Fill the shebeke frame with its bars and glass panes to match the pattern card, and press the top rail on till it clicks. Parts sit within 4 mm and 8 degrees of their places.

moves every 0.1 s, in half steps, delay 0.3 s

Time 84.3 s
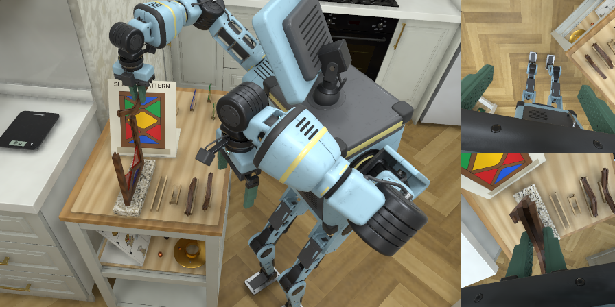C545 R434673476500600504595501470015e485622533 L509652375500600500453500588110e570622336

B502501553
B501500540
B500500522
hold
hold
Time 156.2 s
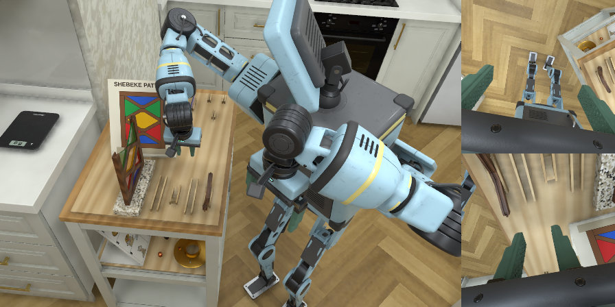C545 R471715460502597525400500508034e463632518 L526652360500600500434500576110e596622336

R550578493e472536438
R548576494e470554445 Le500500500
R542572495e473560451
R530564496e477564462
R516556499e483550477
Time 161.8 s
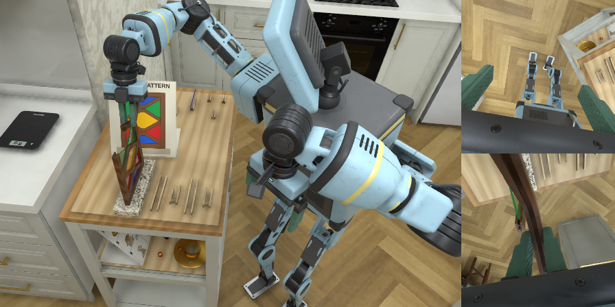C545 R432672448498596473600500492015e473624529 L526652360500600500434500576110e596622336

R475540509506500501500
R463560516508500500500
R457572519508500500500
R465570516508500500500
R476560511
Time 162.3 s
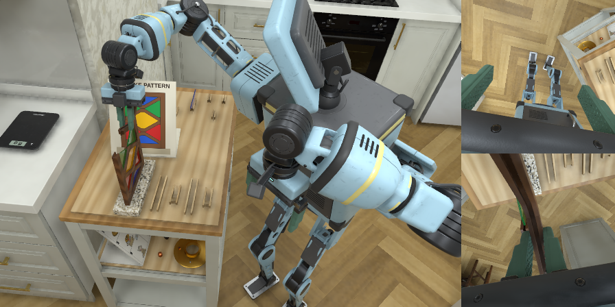C545 R429678449497597476600501492015e472625528 L526652360500600500434500576110e596622336

R489548504502500500500
R498540500
R500530502
R500518500
R500512498
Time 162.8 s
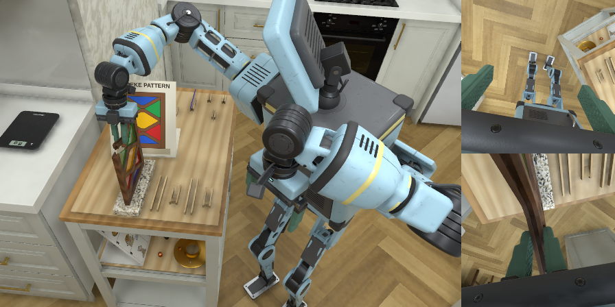C545 R422695452498598481600501492015e467630525 L526652360500600500434500576110e596622336

R499508494
R499506494496500501500
R499504494490500502500
R501506496490500500500
R502508498492500500500
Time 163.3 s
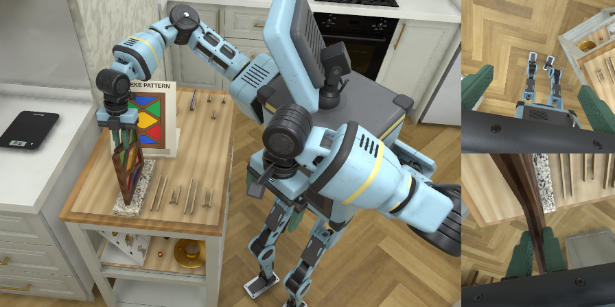C545 R421700451498598481600501492015e466632525 L526652360500600500434500576110e596622336

hold
R500502498498500500500
hold
hold
R498502500
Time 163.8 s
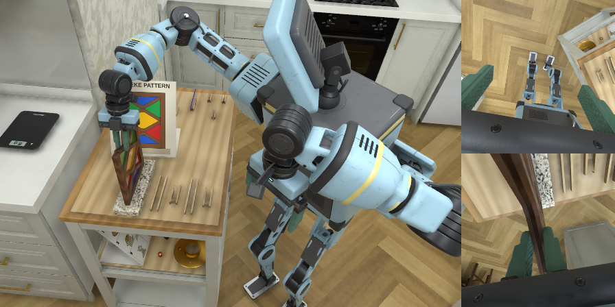C545 R422701451497597474600501492015e466634528 L526652360500600500434500576110e596622336

R498506500
R500510500
R500508502
hold
hold
R500502500500500500517
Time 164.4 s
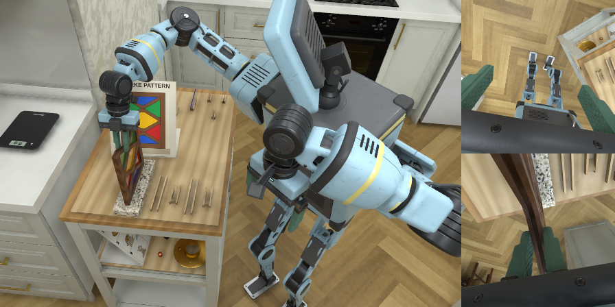C545 R421702451497596473600501492015e466635528 L526652360500600500434500576110e596622336

hold
hold
R500500500
R500496500
R500478500
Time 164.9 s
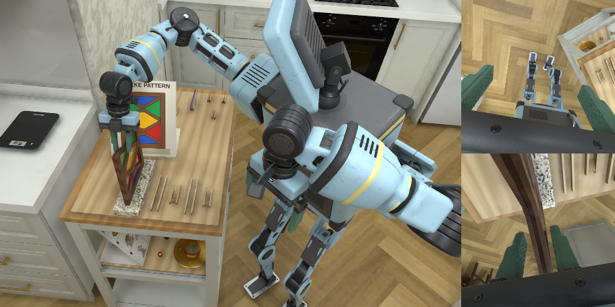C545 R421703451497596473600501492032e466635529 L526652360500600500434500576110e596622336

R500454500
R500428500
R500418500
R500446500e513474493
R500482500e510476490
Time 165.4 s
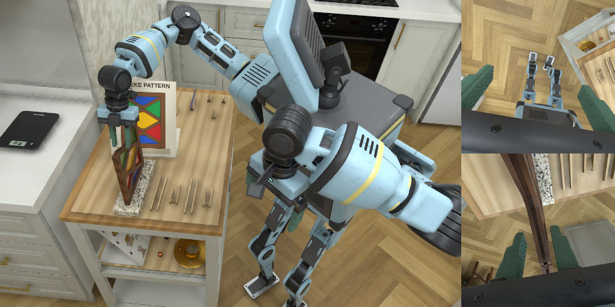C545 R421696451497596473600501492032e467634529 L526652360500600500434500576110e596622336

Re510476490
R503492522502500500503e519476504
R509476561e531488538
R514472595504500499495e536512570
R516484613
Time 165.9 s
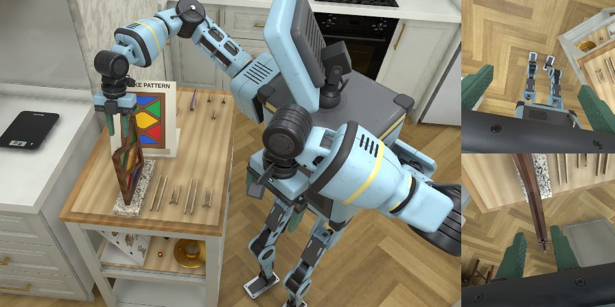C545 R421686452497596474600501492033e470627527 L526652360500600500434500576110e596622336

R515496619506500499500
R515500617508500498500
R514500614508500498500
R516500613506498499500e547530557
R517498615506498501500
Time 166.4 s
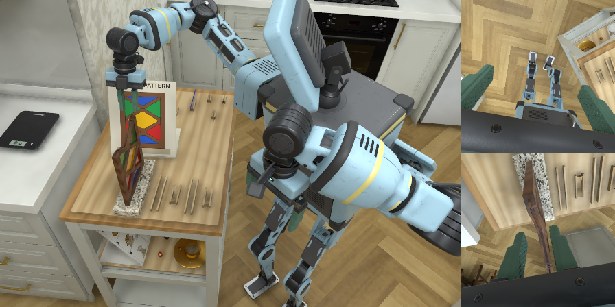C545 R425681477497597476600501491030e480632545 L526652360500600500435500576110e596622336

R515496619508500500500
R516498621508500498500
R516498621508500498500
R515498619508500498500
R516498621506500499500
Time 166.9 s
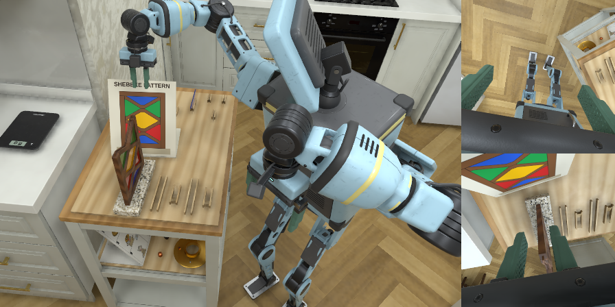C545 R429681512497598482600502492030e494639561 L526652360500600500434500576110e596622336

R516498623506500501500
R516498621508500500500
R515498619508500498500
R516502619506500499500
R514520612506500501500
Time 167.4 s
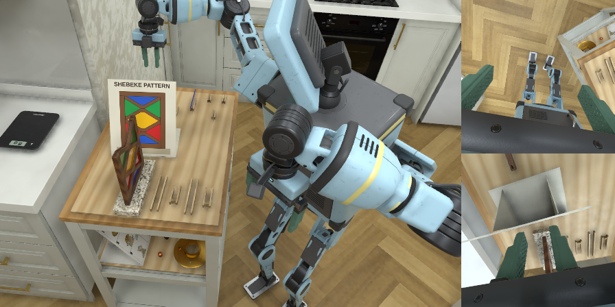C545 R433680545497599487600502492030e508638567 L526652360500600500434500576110e596622336

R511554590508500500500
R508586566508500498500
R504606536508500498500
R501616514508500500500
R499618504506500501500
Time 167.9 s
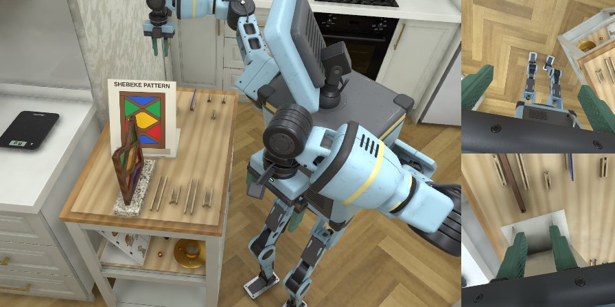C545 R437688574497600493600502492030e514640570 L527652360500600500434500576110e596622336

R500614502506500499500
R500608502506500499500
R500592502504500501500
R500566500
R500540500502500500500
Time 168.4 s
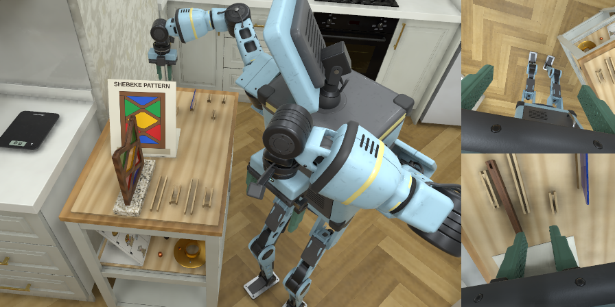C545 R437720578499600498600501492030e513648573 L526652360500600500434500576110e596622336

R500518500
hold
hold
hold
hold
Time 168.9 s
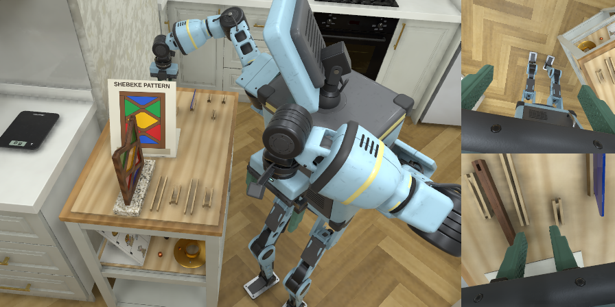C545 R437733578499600500600501492030e510652573 L526652360500600500434500576110e596622336

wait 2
R518506506e520502506
R538516514
R558524522500502502500
R573532527
R582534527
R580536528
R569538526
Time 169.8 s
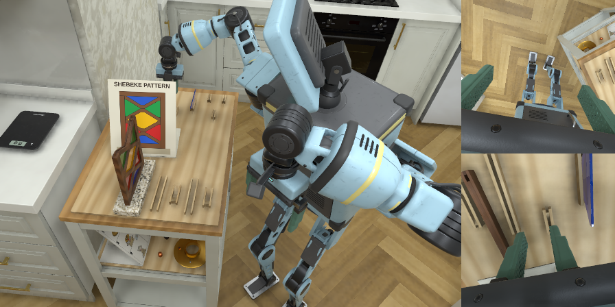C545 R443736580498600500600502492030e516651575 L526652360500600500435500576110e596622336

R553538519e534512505
R529540510
R509542504
R500534500
R500524500
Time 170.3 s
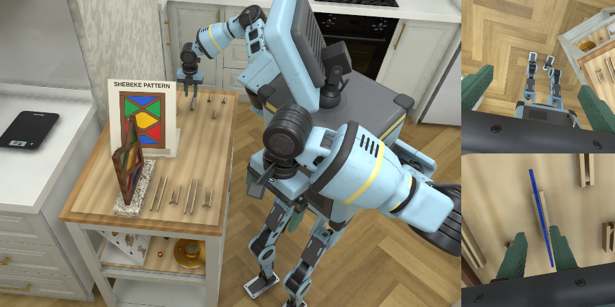C545 R464747588498600501600502491030e529651576 L526652360500600500434500576110e596622336

R500512500
R500504500
hold
R500500500500500500470
hold
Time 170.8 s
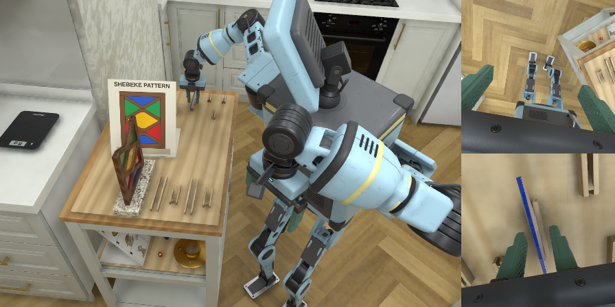C545 R465755589498600501600502491030e527655577 L526652360500600500434500576110e596622336

hold
hold
hold
hold
hold
hold
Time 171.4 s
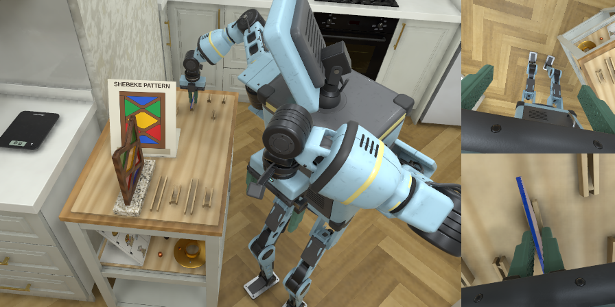C545 R465755589498600501600502491012e527655577 L526652360500600500434500576110e596622336

R500482500
R500464500
R502444500
R502428498
R499412494
R496400489500502500500e528462488
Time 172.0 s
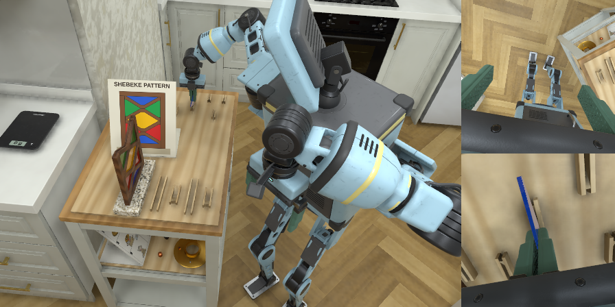C545 R465751589498600501600502491003e529653576 L526652360500600500434500576110e596622336

R493390479500504498500
R492386471498506498500
R491382467498506500500
R489382466500506500500e517470484
R489384468500506500500e516498499
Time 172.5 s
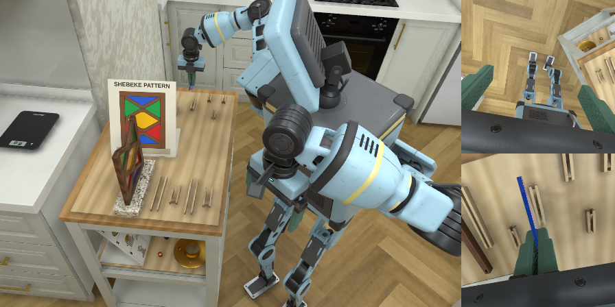C545 R465726586498600501599502489003e536642573 L526652360500600500434500576110e596622336

R489384468498506500500e507510505
R489384468498506498500e494520510
R488388462500506498500e479516509
R483406448500506500500e473490498
R479430431500506500500e469470488
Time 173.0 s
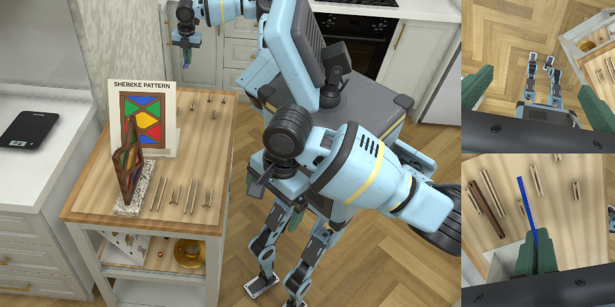C545 R462693576497600501599503484003e540636570 L526652360500600500434500576110e596622336

R472464408500506500500
R464492389498506500500
R462504381498506500500
R462504381498506500500
R465504383498506500500
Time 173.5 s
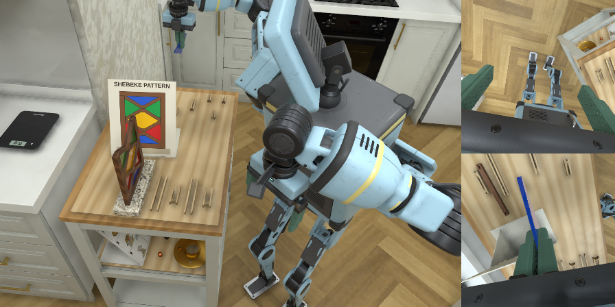C545 R459671562498600501598502479003e533632569 L526652360500600500434500576110e596622336

R465504383498506500500
R463504383498506500500
R463504383498506500500
R462504381498506500500
R463504383498506500500
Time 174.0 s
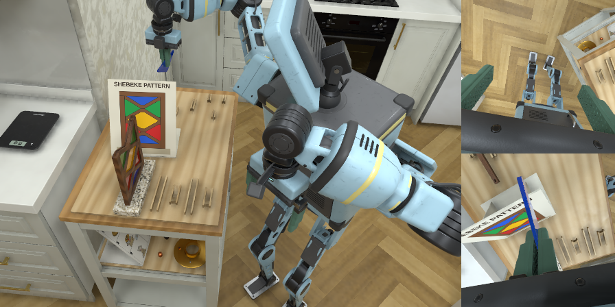C545 R449671529498600501596502474003e516625562 L526652360500600500434500576110e596622336

R466504389498506500500e436470430
R468502398e448470427
R475502422498504502500
R481502449
R489498476
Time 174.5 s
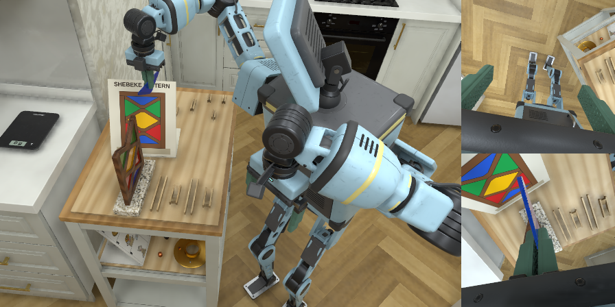C545 R438672494500600501595501468003e495617546 L526652360500600500434500576110e596622336

hold
hold
hold
hold
hold
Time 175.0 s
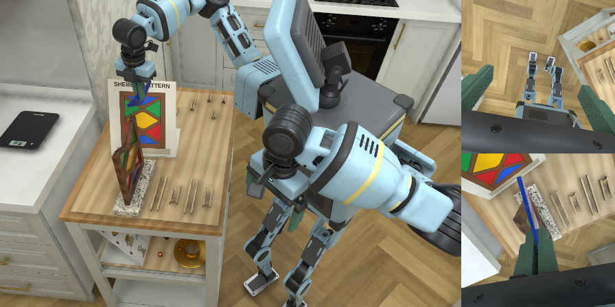C545 R434673481499600500594501467003e489614536 L526652360500600500434500576110e596622336

R500500500 B500500504
B500500518
B500501535
B500501550
B500501558
B500501559
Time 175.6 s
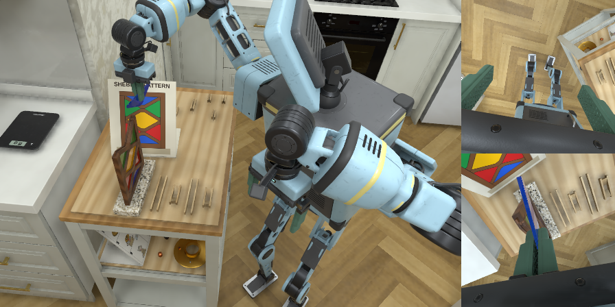C545 R434673478499600500595501469003e487614535 L528652359500600500433500574110e598622336

B499501553
B499500540
B500500523
R500500502498500500500
R498502500
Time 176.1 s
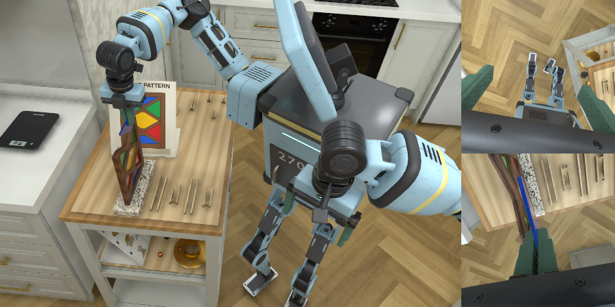C545 R432673450499600500599501487003e473614513 L547652350500600500420500560110e622622342

hold
hold
hold
hold
hold
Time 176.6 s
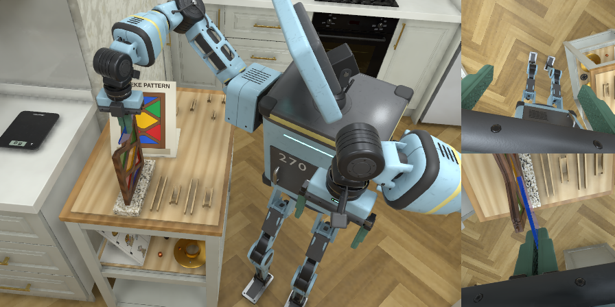C545 R432673441499600499600501493003e470614509 L553652349500600500417500555110e627622344

R491512518
R480528537
R469542558
R464552570
R466564564498500500500
R473570551496502500500
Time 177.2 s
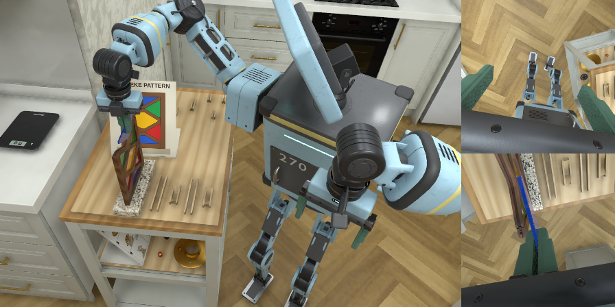C545 R431675444499600499600501493003e469617512 L553652349500600500417500555110e627622344

R486564529496502500500
R495548510496500502500
R500526502
hold
hold
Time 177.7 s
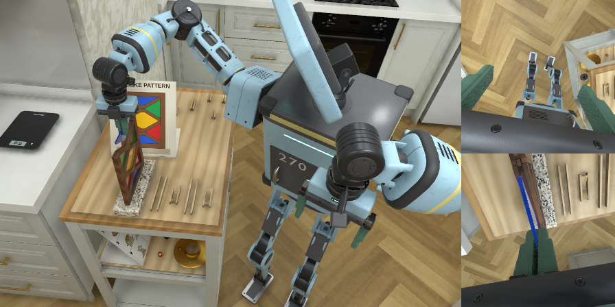C545 R422693460499600496600500492003e467627524 L553652349500600500417500555110e627622344

R500502500
R498506500
R500508500
R500506500
R500506500
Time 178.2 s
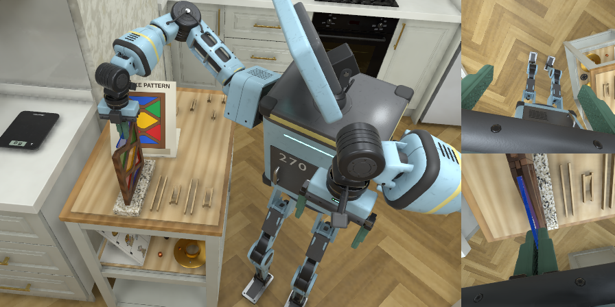C545 R422696460498600495600501492003e467629525 L553652349500600500417500555110e627622344

R500506500
hold
hold
hold
R500502500502500500500
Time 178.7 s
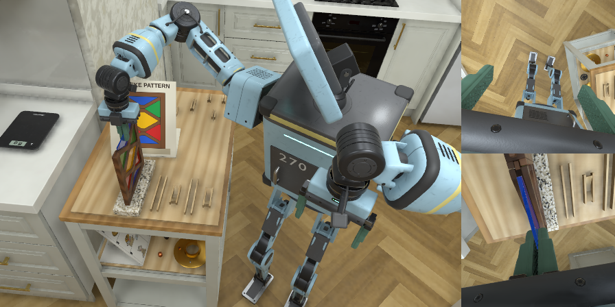C545 R422698460498600495600501492003e467629525 L553652349500600500417500555110e627622344

R500504500506500498500
R500504500506500498500
R500504500504500500500
R500502500
hold
hold
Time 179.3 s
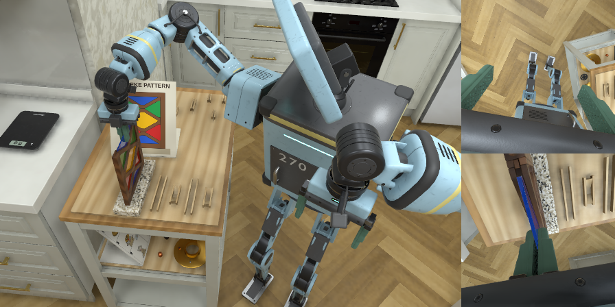C545 R422699460499600499600501492003e466629523 L553652349500600500417500555110e627622344

R500502500500500500517
hold
hold
hold
R500498500
R500482500
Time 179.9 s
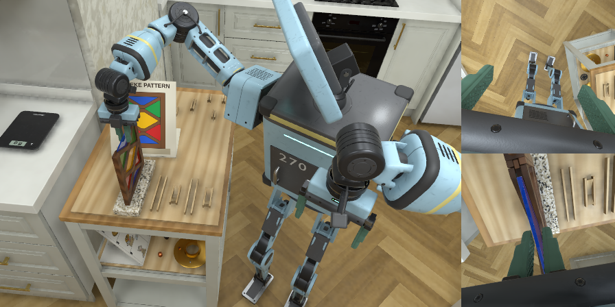C545 R422699460499600499600501492013e466629523 L553652349500600500417500555110e627622344

R500462500
R500444500
R500434500
R500442500
R500460500
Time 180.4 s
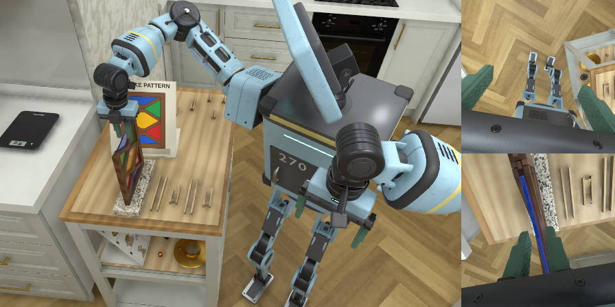C545 R422694460499600499600501492020e466628523 L553652349500600500417500555110e627622344

R498480500
hold
hold
hold
hold
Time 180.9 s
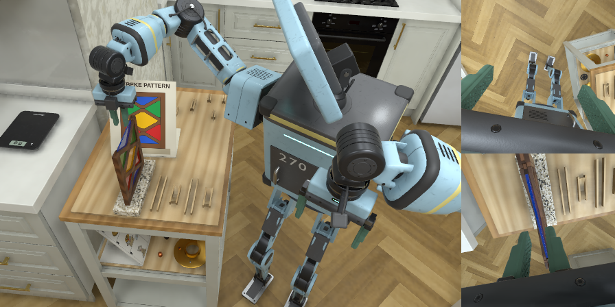C545 R422682460499600499600501492020e469624522 L553652349500600500417500555110e627622344

B500500499
B499499492
B497497480
B495496466
B494494453
B493493442
R500500500 B491492434
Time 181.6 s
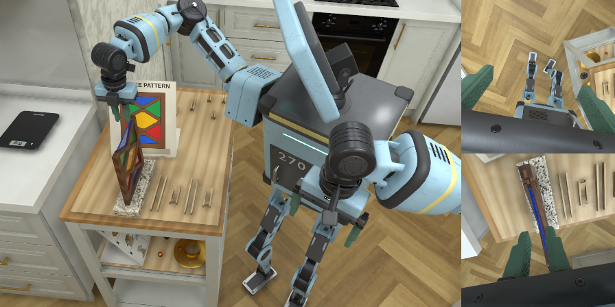C545 R422682465499600499599501489020e471624526 L550653350500600500418500558110e623622344

B490492430
B490492429
B491492430
B491492434
B492493441
